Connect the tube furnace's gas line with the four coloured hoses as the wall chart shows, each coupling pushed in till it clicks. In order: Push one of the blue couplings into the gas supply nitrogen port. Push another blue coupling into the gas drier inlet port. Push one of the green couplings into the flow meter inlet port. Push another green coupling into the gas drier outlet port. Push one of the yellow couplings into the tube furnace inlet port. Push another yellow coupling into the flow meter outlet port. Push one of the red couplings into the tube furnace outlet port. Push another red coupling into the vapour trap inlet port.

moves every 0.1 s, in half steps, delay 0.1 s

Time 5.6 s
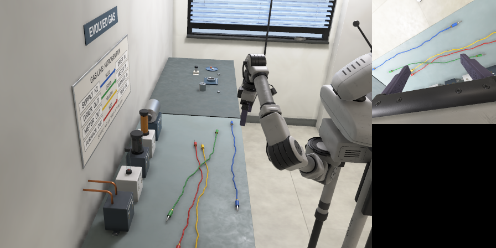C527 R569655561497600508466506406110e587646483

hold
B500498500
B501493500
B501486500
B502478500
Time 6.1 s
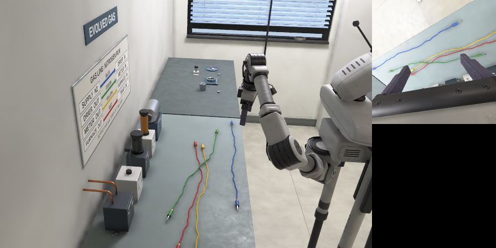C527 R569655563497600508466506406110e587646484

B503472500
B504467500
B504463500
B504460500
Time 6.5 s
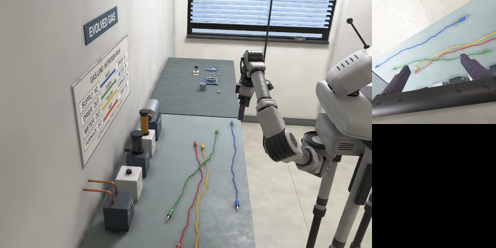C527 R568655575497600508465506406110e587646495

B504458500
B504458500
B503460500
B503463500
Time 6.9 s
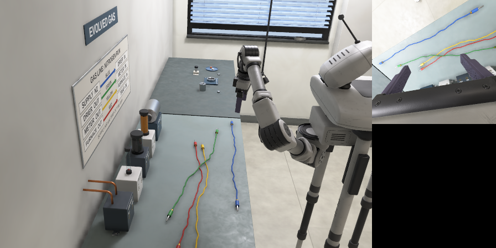C527 R568655593497600508465506406110e586646512

B503467500
B503472500
B502478499
B502485499
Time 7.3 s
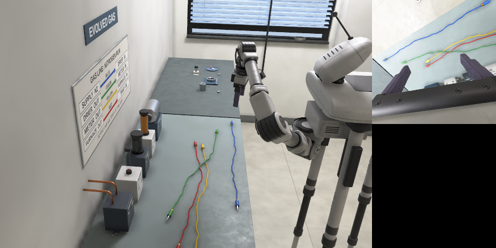C527 R568655606497600508465506406110e586646526

B501492500
hold
hold
hold
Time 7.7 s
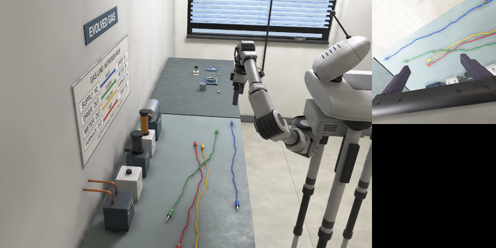C527 R568655609497600508465506406110e586646531

hold
hold
hold
R502500504501500498500
R503502508504500498500
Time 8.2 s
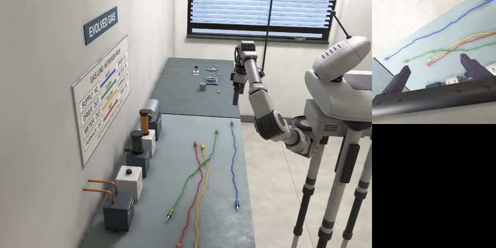C527 R568655609497600508465506406110e586646530

R507504514507500498500e503502497
R510504519511500496500e505502494
R513504525514500493500e502502494
R514504530518500492500e501504493
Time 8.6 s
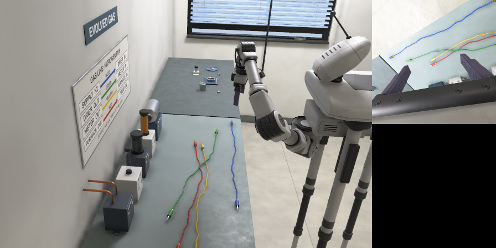C527 R569656612499599514466513407110e586646530

R517504536519500490500e504504493
R523502541522500490500e505506491
R528500545525498487500e505506491
R529496549529498485500e505508488
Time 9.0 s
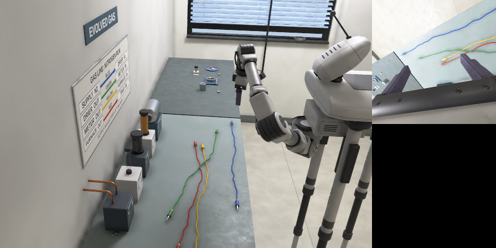C527 R573657620506596528467528410110e587647529

R531492553531496482500e505508488
R534486556534496479500e506508487
R536480557534494476500e505510485
R536472557536492473500e506510484
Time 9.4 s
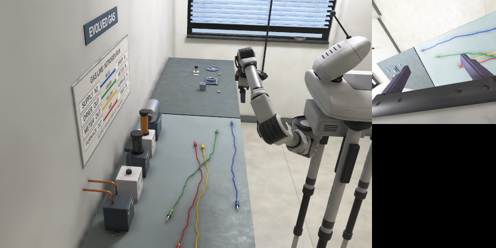C527 R580655632517586549476552418110e588648526

R536466557539488470500e507512482
R533458554541486467500e510514482
R528450553541484464500e510514482
R521442549542482463500e510514482
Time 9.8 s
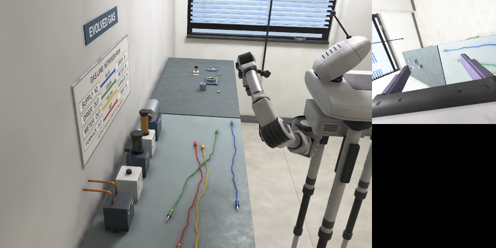C527 R587647643528564572496575434110e589650523

R513434546544480458500e510514482
R503430539545478454500e511516481
R490426531543474453500e511516481
R476426522543472450500e513516479
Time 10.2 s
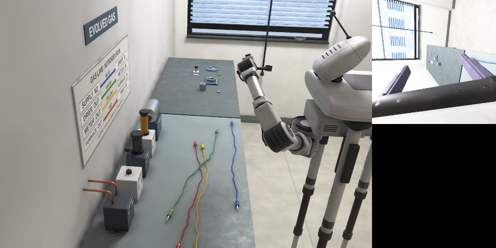C527 R589633653530530591530587462110e592652520

R463426513543470447500e514514480
R449428501543466447500e517516477
R441426483543464453500e524516475
R442424461546460465500e534516469
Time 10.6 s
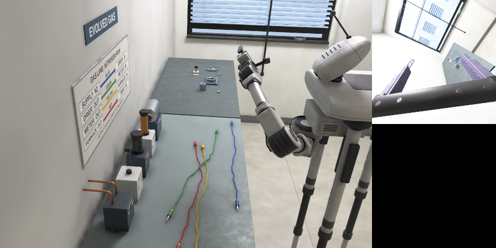C527 R580618655511492599566575498110e595655516

R444422436544452480500e551514462
R451430419535444493500
R459450410523438498500e571510460
R466472405511436499500e574510463
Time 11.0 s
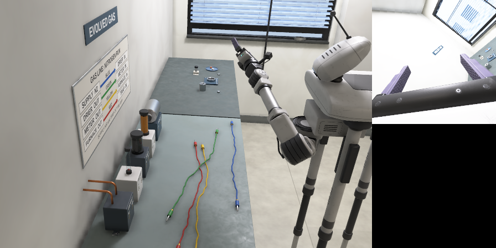C527 R569603641474466590566562542110e605658508

R467500406501436493500e575510467
R463530411494442482500e569512475
R454558416497452461500e555512482
R443584422509462431500e536510486
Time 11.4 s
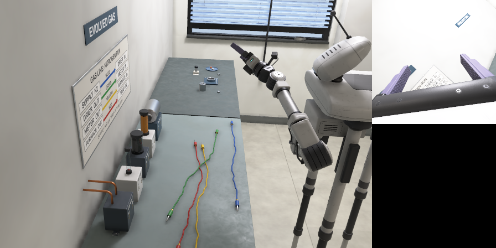C527 R562605621435471570547557567110e621660501

R437612433527472404500e515506495
R439640445546476384500e497508497
R450660454558474373500e480514499
R467670461558470373500e470522498
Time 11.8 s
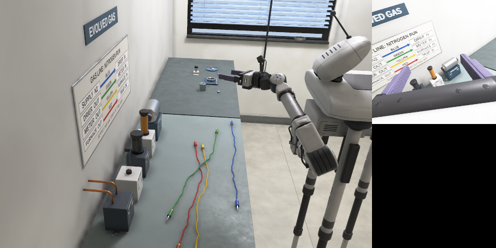C527 R550631608416512553553501585110e625663499

R482674469553466380500e464530499
R495674475545462389500e459540499
R509670484537460395500e456544499
R522664490529460401500e457548500
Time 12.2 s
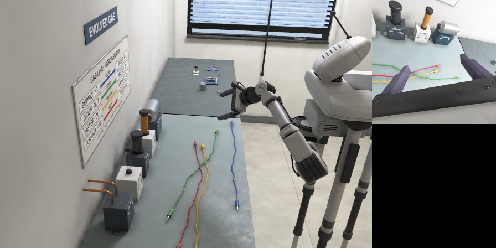C527 R547667601435560547503441580110e618670499

R536654494521460405500e458548503
R549640495513460408500e458548506
R558626494506460413500e465544507
R563616491497460421500e469540508
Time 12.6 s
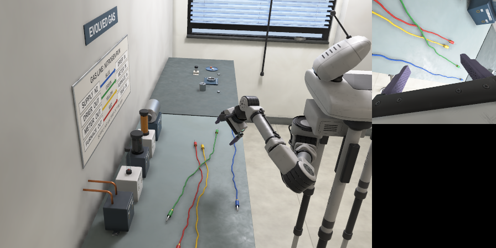C527 R556698600472586543441449563110e609680499

R562608477485458429500e478526507
R549604442466456444500e497504500
R522590400451456471500
R496562381446464496500
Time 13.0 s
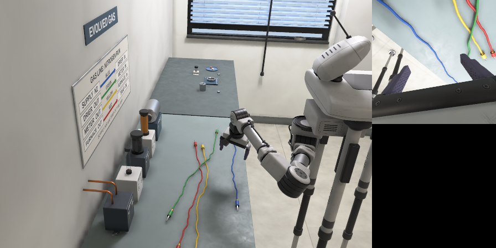C527 R567721592504597525410492543110e605686500

R485532382450476510500e551432493
R483516391454484513500e551430496
R488506397458486512500e547438501
R494502408462488510500e540450503
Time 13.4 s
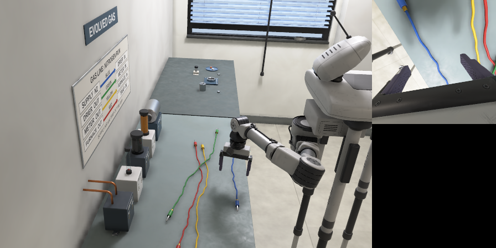C527 R565728568497599490404500528110e615675498

R498498416467490508500e537454506
R500494426469492508500e533458505
R502494436474492506500e526466506
R505494449479492506500e523472507
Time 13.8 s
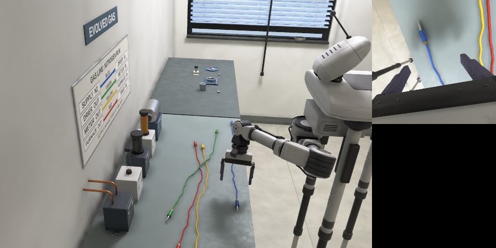C527 R565727551493594467402500521110e623665499

R504494459483494504500e518478507
R503494469487496502500e513482506
R503496479492498501500
R502496489494498500500
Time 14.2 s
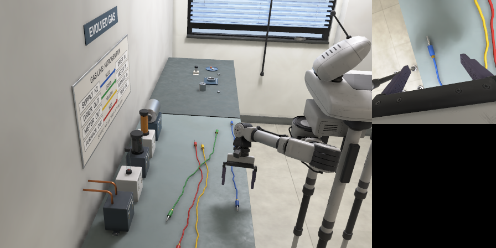C527 R566726543492590457401500517110e628660500

R501498496
hold
hold
R500504497500500500460
R500510494500498500460
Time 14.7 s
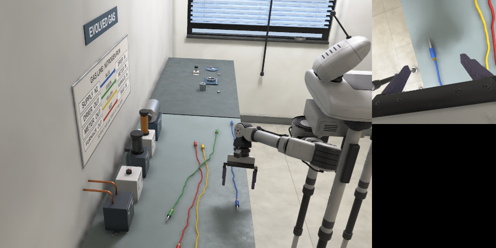C527 R566726542493589455401500516110e628659500

R499520492500496500460
R498526487500496500500
R499530486500494500460
R500532484500494500460
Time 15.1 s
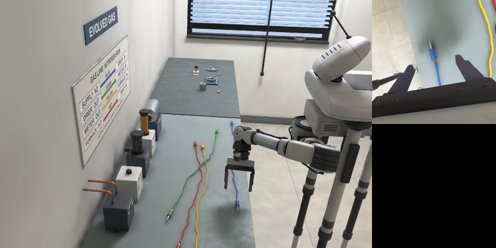C527 R566730540494589455401500514083e628661499

R499534483500494500467
R497536482500494500500
R497538482e504512493
R499536483
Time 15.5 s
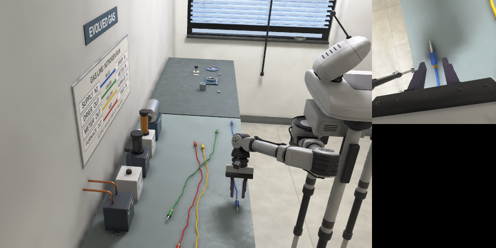C527 R566737536496589455400500509036e628665498

R499526486500500500500
R499516492
hold
hold
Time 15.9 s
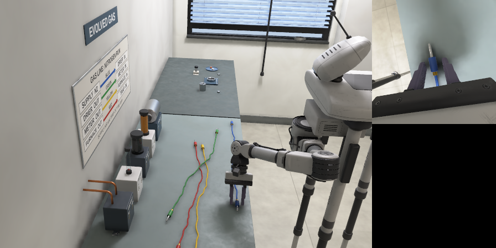C527 R565742534496589455400500509035e628667497

R501504498500500500464
hold
hold
hold
hold
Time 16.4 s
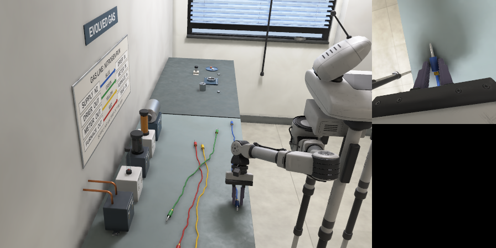C527 R566742534497589455400501509015e628667497

hold
hold
hold
R498496499
R496484499502504501500
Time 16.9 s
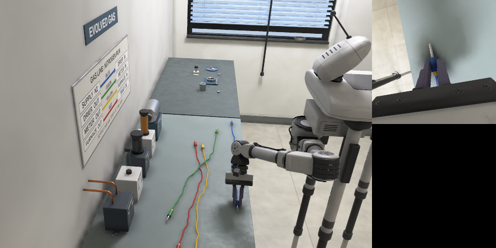C527 R566742533497589455400501509014e628667497

R490468497500512500500
R478454495500518500500
R455450491500528500500
R436452485500538500500e503486505
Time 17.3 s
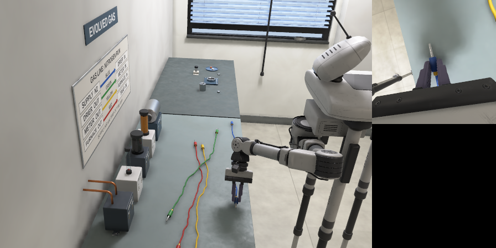C527 R563736533493589455401500516014e631665497

R419460481498546499500e495492503
R408464479500550500500e489504501
R402468479500552500500e484512497
R402468479499552502500e481514497
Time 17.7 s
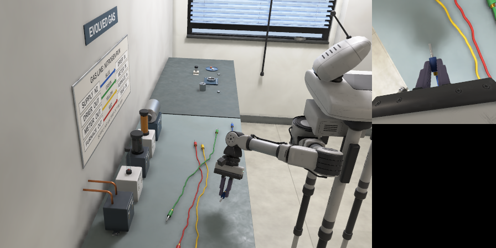C527 R547728529481590460411501546014e630664498

R403474481499552502500e476518498
R403482481500552500500e471526497
R402492479500552500500e466530497
R400500478500552500500e462534499
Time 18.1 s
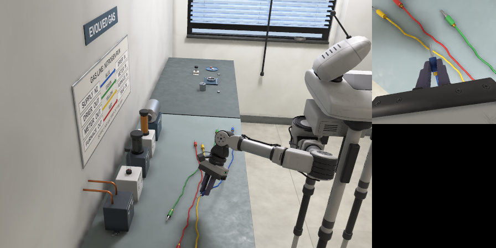C527 R527722525467590470434501575014e624668498

R400506478500552500500e453538502
R402508479502552501500e452542504
R403508478500550503500e448538508
R407508476499548502500e440534515
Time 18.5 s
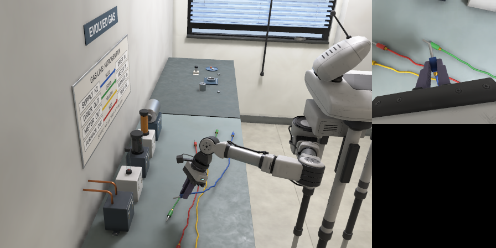C527 R506723520459590485466500594014e615675498

R415506470500542500500e439530519
R422506465500536500500
R436504467500528500500
R450502476499522502500
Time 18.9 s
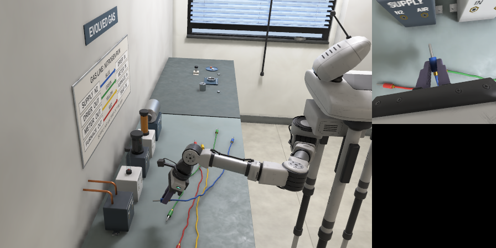C527 R488724514457590499497500600014e602682502

R468500485499514502500
R481500494500508500500
hold
R496500502
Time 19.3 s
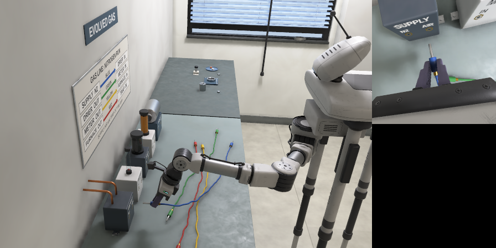C527 R480724510457590504509500600014e595684505

hold
R500500500
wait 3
R501500498
hold
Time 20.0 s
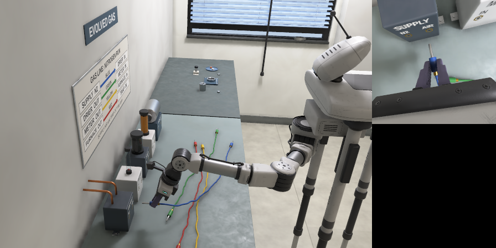C527 R480724510457590504509500600014e595684506

hold
hold
R497504492
R493508478
R486514461
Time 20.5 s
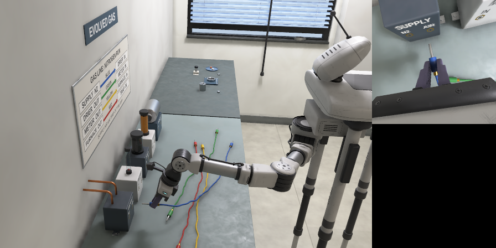C527 R480725509457590504509500600014e595685506

R482518450500500503500e486512507
R478522455e482508511
R477522465
R477516480
